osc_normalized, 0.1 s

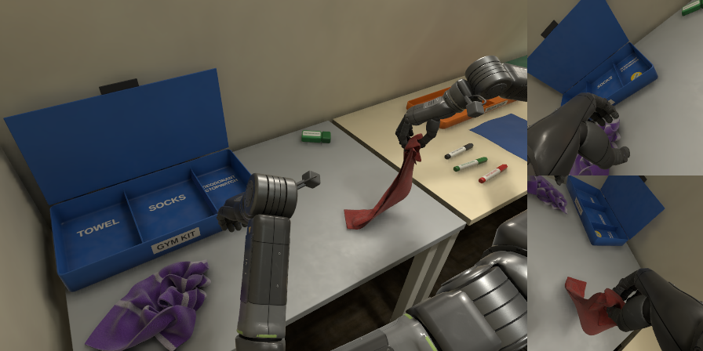R 449 -69 240, 0 0 -100, 77 64 0, 4, tips 17 43 122, 22 61 125, 4 62 124, -12 58 121, -28 59 109. L 434 403 192, 0 0 -100, -100 -9 0, 51, tips 15 -14 124, 21 -80 125, 4 -80 126, -12 -81 121, -28 -83 109. Base. Camera -42 607 777, 69 -35 -64, -47 -88 -3

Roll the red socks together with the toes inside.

[-0.035, -0.044, 0.107, 0.011, -0.009, -0.028, 1.00, 0.000, 0.000, 0.000, 0.000, 0.000, 0.000, 0.000, 0.000, 0.000, 0.000, 0.000, 0.000, 0.000, 0.000, 0.000, 0.000, 0.000, 0.000, 0.000, 0.000, 0.000, -0.08, 0.000, 0.000, 0.000, 0.000, 0.000, 0.000, 0.000, 0.000, 0.000, 0.000, 0.000, 0.000, 0.000, 0.000, 0.000, 0.000, 0.000, 0.000]
